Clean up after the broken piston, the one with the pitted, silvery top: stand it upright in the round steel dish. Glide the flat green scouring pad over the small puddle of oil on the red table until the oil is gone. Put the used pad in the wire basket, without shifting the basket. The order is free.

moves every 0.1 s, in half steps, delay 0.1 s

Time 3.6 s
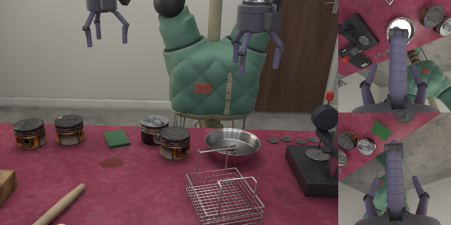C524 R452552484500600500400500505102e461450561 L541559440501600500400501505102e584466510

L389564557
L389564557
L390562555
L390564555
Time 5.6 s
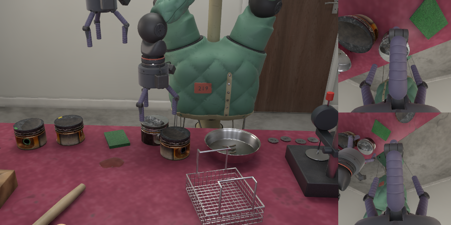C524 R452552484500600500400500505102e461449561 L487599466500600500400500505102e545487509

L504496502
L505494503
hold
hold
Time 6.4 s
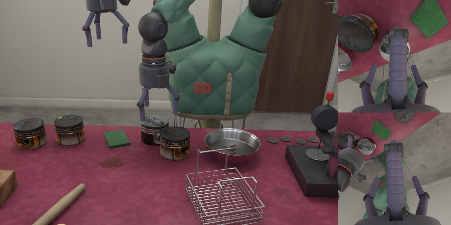C524 R452552484500600500400500505102e461449561 L487599466500600500400500505102e545487509

L504546502
L504552502
L502550501
L502542501
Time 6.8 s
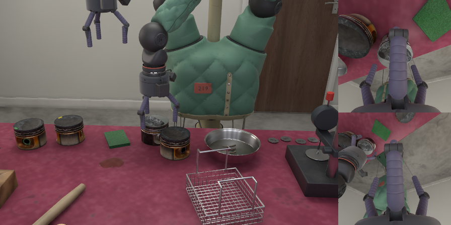C524 R452552484500600500400500505102e461449561 L488607466500600500400500505102e544492507

L502528501
hold
hold
L503498504499500502460
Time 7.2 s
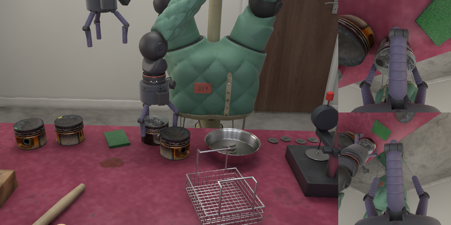C524 R452552484500600500400500505102e461449561 L488611466500600500400500505102e543494506

L503498504499500502460
L503498504500500500460
hold
L502496501500500500460
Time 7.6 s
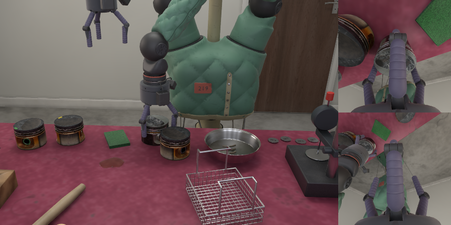C524 R452552484500600500400500505102e461449561 L488611466500600500400500505081e543494506

L502496501500500500460
hold
hold
hold
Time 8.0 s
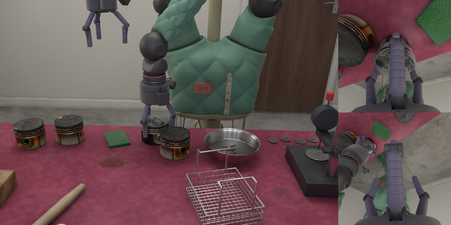C524 R452552484500600500400500505102e461449561 L488611466500600500400500505081e543494506

hold
hold
L504476502
L503450504
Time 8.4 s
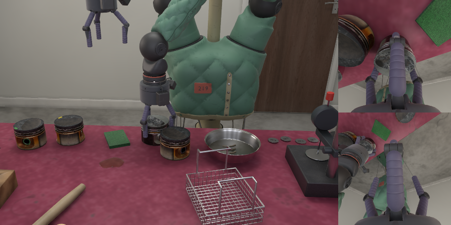C524 R452552484500600500400500505102e461449561 L488611466500600500400500505081e543494506

L502412501
L504384500
L522372493
L544378485
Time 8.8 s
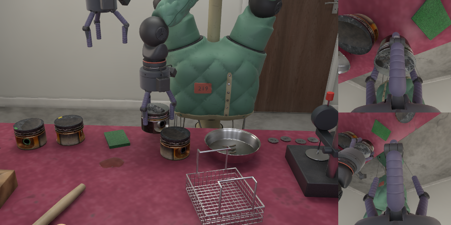C524 R452552484500600500400500505102e461449561 L488596466500600500400500505081e546485509

L577408473
L605440463
L624470457
L631484453
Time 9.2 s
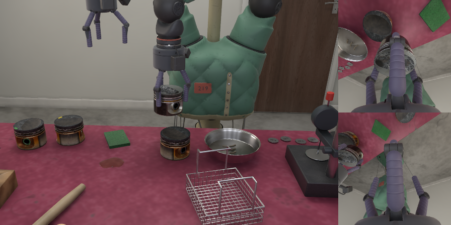C524 R452552484500600500400500505102e461449561 L502585460500600500400500505081e558476510

L632492452
L632494452
L633498453
L631506453
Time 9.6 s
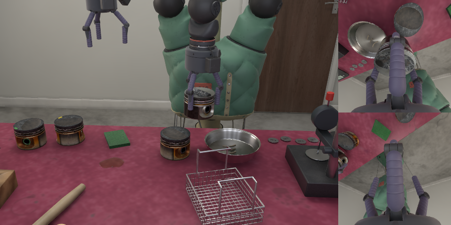C524 R452552484500600500400500505102e461449561 L523584452500600500400500505081e572474507

L617528458
L597552465
L565562480
L536558492
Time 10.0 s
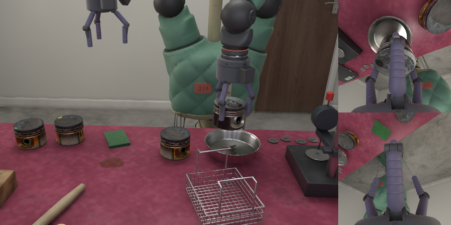C524 R452552484500600500400500505102e461449561 L540592446500600501400500505081e581478503

L514536499
hold
L502502501
hold
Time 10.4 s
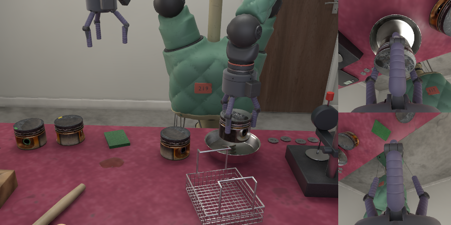C524 R452552484500600500400500505102e461449561 L542597446500600500400500505081e581480501

hold
hold
L499510502
L496526503
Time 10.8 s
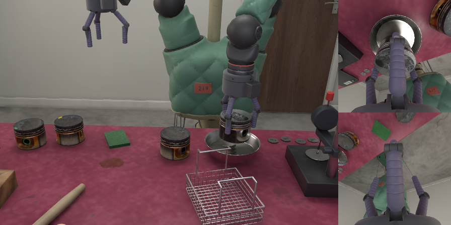C524 R452552484500600500400500505102e461449561 L542597446500600500400500505081e581481501

L495536502
L495536502
L497528501
L499522502
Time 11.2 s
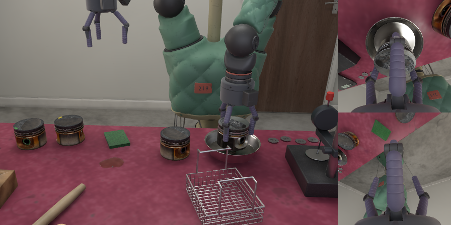C524 R452552484500600500400500505102e461449561 L540604445500600500400500505081e580485499

L501516503
L501514503
hold
L502504501497500501521
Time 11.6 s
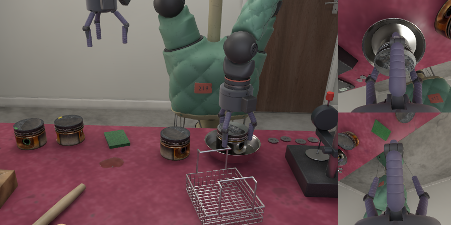C524 R452552484500600500400500505102e461449561 L540607446500600500400500505081e579487498

hold
hold
L501496503500500500500
hold
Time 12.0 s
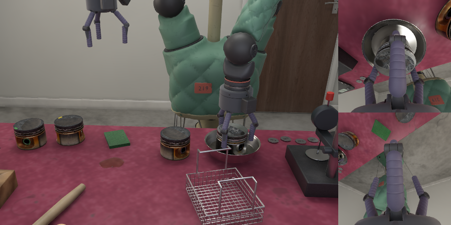C524 R452552484500600500400500505102e461449561 L540607445500600499400500505102e579487498

L501498503
hold
hold
R505516496 L504474502
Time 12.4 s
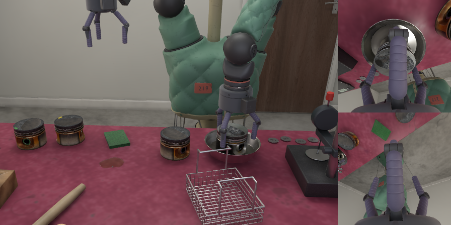C524 R452552484500600500400500505102e461449561 L540607445500600500400500505102e579487498

R508538489500502500496 L504448502
R512572477500506500500 L507410504
R515596467500508500493 L514386512
R516612461499508502500 L538384531
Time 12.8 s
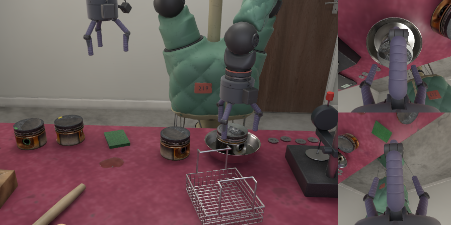C524 R453561480500600501400500507101e459453554 L541596446500600499400500505102e581480502

R520622458499508502500 L565400552
R521624457497508501497 L593426572
R521626457497510501493 L610446583
R518628457497510501500 L613458586e582436568
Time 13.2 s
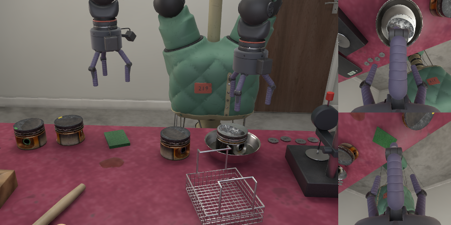C524 R456581473500600501401500512088e457462539 L553583455500600499400500505102e592467513

R516626461497510501500 L609464585
R514620469 L591472573
R511608479 L572478556
R507588486 L545486535
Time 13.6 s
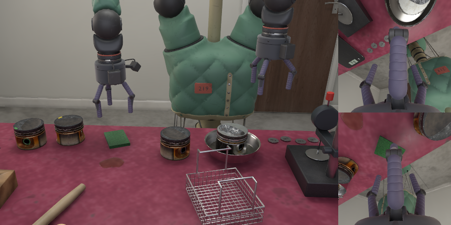C524 R458601468500600501401500516088e455474525 L568578467499600499400499505102e603459524

R504568493
R502542496
L503498504
hold
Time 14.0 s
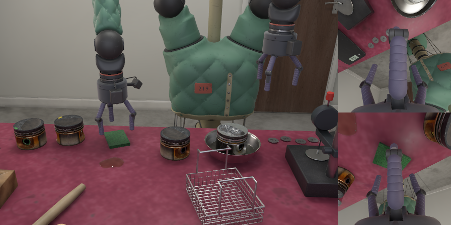C524 R458611467500600500401500516088e454481521 L571577469500600499400500505102e605458526

hold
hold
hold
hold
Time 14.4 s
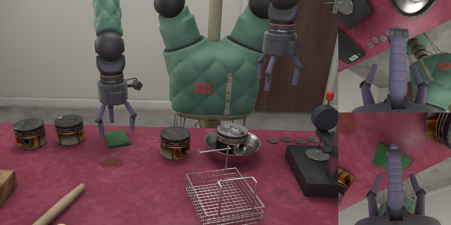C524 R458611467500600500401500516088e454481521 L571577469500600500400500505102e605458526

hold
R501494503
hold
R501494503
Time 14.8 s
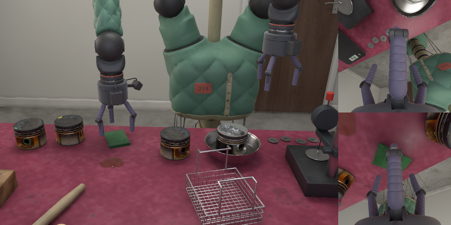C524 R458611467500600500401500516088e454480521 L571577469500600500400500505102e605458526

hold
hold
R501510503
R501522503 L501498503
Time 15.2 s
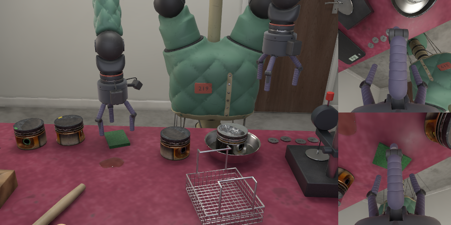C524 R458611467500600500401500516088e454480521 L571577469500600500400500505102e605458526

R501532503
R499532502
R499522502
R501512503
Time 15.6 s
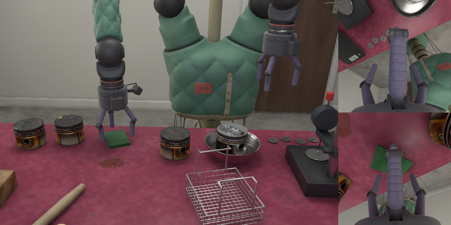C524 R458616467500600500401500516088e454484519 L571577469500600500400500505102e605458526

hold
R501498503500502500478
hold
hold
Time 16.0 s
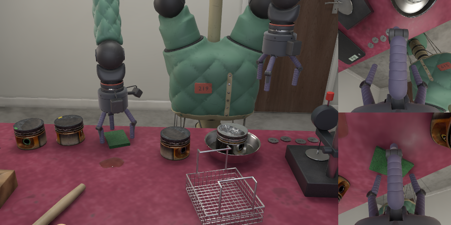C524 R458617467500600500401500517088e454485518 L571577469500600500400500505102e605458526

R502496501500500500500
hold
hold
hold
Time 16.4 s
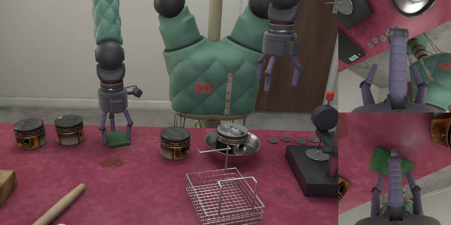C524 R458617467500600500401500517066e454485518 L571577469500600500400500505102e605458526

hold
hold
hold
R506482489500498500500
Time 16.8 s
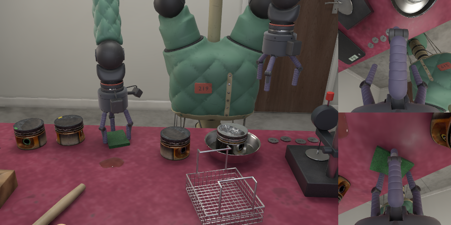C524 R458617467500600500401500517066e454485518 L571577469500600500400500505102e605458526

R509468475500492500500
R514464448500470500500
R520470427500446500500 L502498501
R526482412500426500500
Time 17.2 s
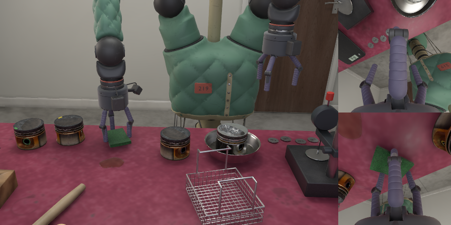C524 R460612460500600500400500504066e456484516 L571577469500600500400500505102e605458526

R527492410500418500500
R525498418500424500500
R518502435499436502500
R512502459497458501500
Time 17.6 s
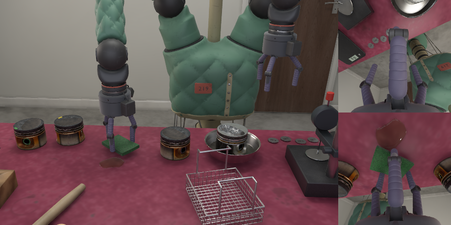C524 R463612446500600501407500463066e460489508 L571578469500600500400500505102e604458525

R506500480
hold
R501496498
hold
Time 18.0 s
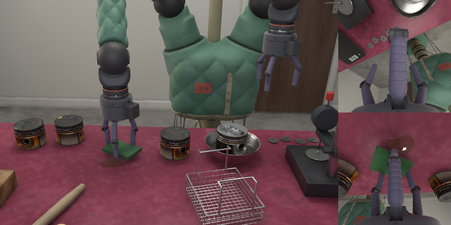C524 R464613444500600500411500454066e461490507 L571577469500600500400500505102e605458526

hold
R502506501
R500516500
R500524500
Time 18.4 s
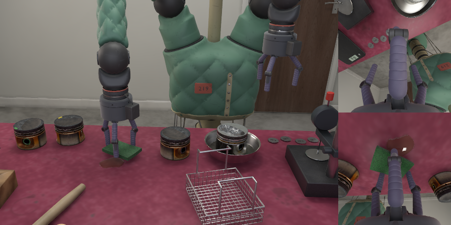C524 R464614443500600500411500454066e461491507 L571578469500600500400500505102e605458525

R498524499501502498500
R489516494
R476506485
R461500466
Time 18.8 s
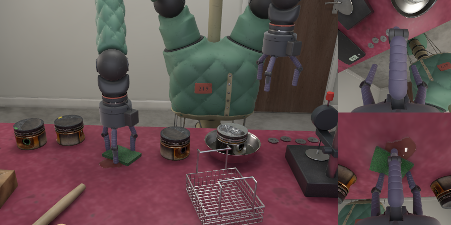C524 R463617442501600500411501454066e460494505 L571578469500600500400500505102e605458525

R455500449
R452498432
R455498427
R467498433
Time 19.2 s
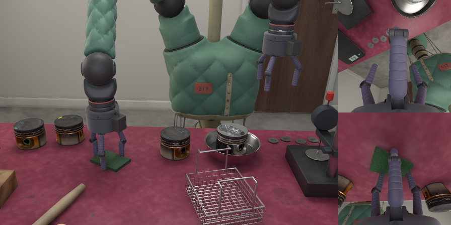C524 R455617433501600501411501455066e459502501 L571578469500600500400500505102e605458525

R482498448499500502500
R504496475
R522496500
R541498530
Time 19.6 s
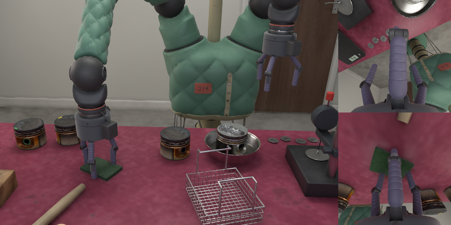C524 R454617426500600500411501455066e460506499 L571578469500600500400500505102e605458526

R549498553
R553496571
R548496577
R535496571
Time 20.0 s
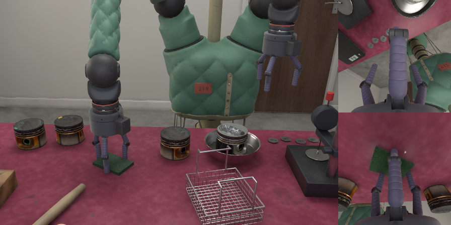C524 R462617436500600500411500454066e461498502 L571578469500600500400500505102e605458526

R518496557
R498496530
R479498505
R462498473
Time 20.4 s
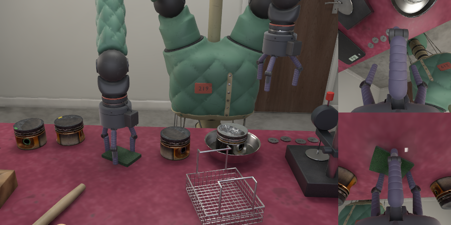C524 R463617442500600500411500455066e460495505 L571578469500600500400500505102e605458525

R454498451
R451496434
R457498428
R467496433
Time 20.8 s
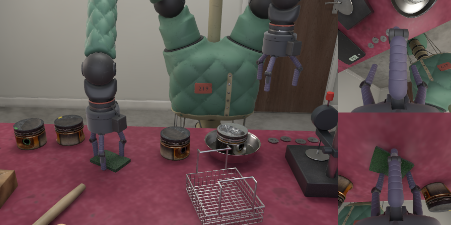C524 R455617433500600501411501455066e459502501 L571578469500600500400500505102e605458525

R481494447
R491480466
R500460482
R513430489
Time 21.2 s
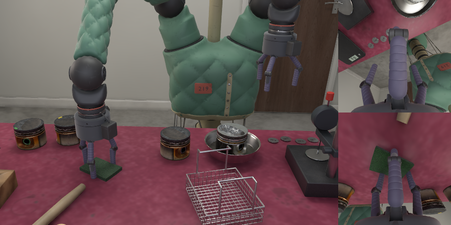C524 R453615426500600501411501455066e460506499 L571578469500600500400500505102e605458526

R526412489
R545408483
R559416479
R557434478
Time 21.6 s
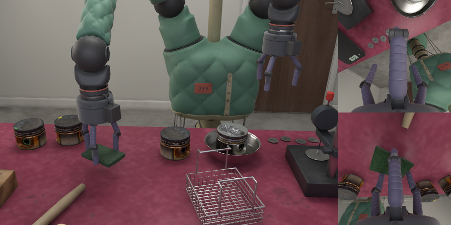C524 R458602423500600500411500455066e463498500 L571577469500600500400500505102e605458526

R545450483
R528468490
hold
hold
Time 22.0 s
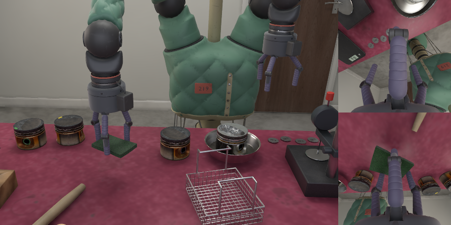C524 R464596420500600500411500455066e467496499 L571578469500600500400500505102e605458526

hold
hold
R501476503499496502500
R502454501499494506500
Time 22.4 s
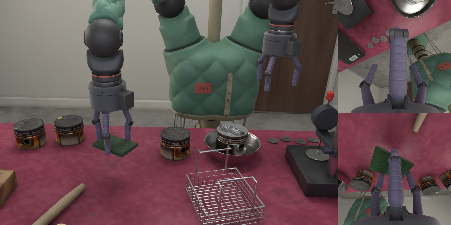C524 R464596420500600500411500454066e467496499 L571578469500600500400500505102e605458526

R504420500498486512500
R515402497496478520500
R545406488495472527500
R577426477493468530500
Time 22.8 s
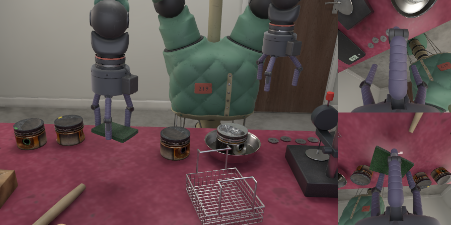C524 R466583419491600498417491446066e471488502 L571577469500600500400500505102e605458526

R607454468495468531500
R621476464495468531500
R626488462493468530500
R627492461493468530500
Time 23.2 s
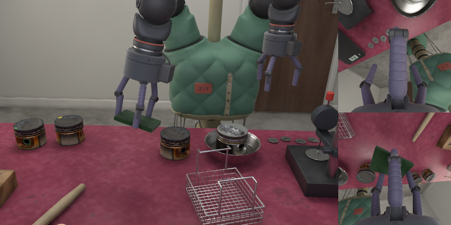C524 R484577414475596492430476432066e484486500 L571578469500600500400500505102e604458525

R626494462493466530500
R626496462493466530500
R627496461493466530500
R627496461493468530500
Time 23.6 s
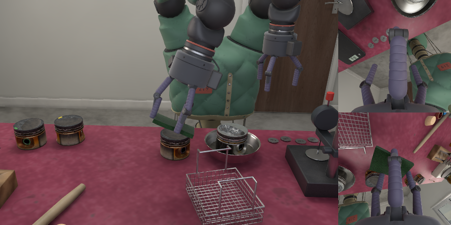C524 R504577407462591483449464422066e500491496 L571578469500600500400500505102e604458526

R627494461493468530500
R626496462492468532500
R620502461491468529500
R610510463492470528500
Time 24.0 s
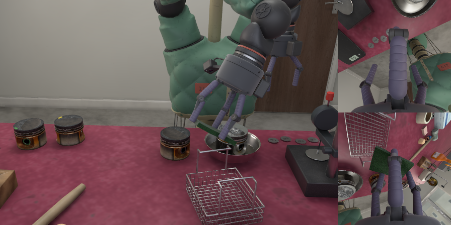C524 R525577400451582472471454416066e518501494 L571578469500600500400500505102e605458526

R579520469493474521500
R547528479495480518500
R520522488
L496496503
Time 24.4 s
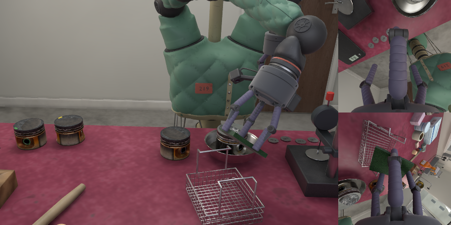C524 R535581396446576464486449415066e528512493 L571578469500600500400500505102e605458526

hold
hold
hold
hold
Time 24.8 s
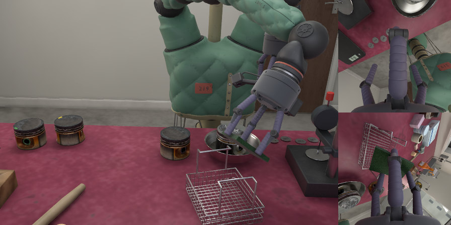C524 R536581395446575463487449415066e528513493 L571577469500600500400500505102e604458526

hold
hold
R495498506
R493498505
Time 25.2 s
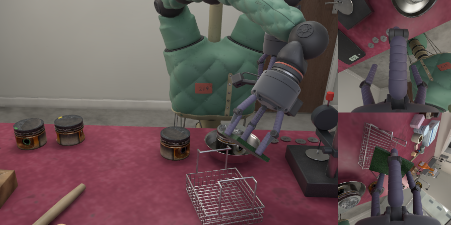C524 R536582395446575463487449415066e528513493 L571578469500600500400500505102e605458526

hold
hold
hold
hold
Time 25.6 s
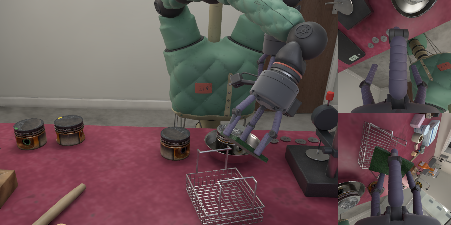C524 R535582396446575463487449415066e528512493 L571578469500600500400500505102e604458526

R490514502
R485534499
R478556495
R474568493499500502500
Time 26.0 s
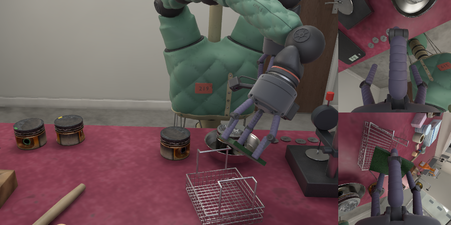C524 R533586395446575463487449415066e527515492 L571577469500600500400500505102e604458526

R472574492
R472574492
R477566492
R479556493
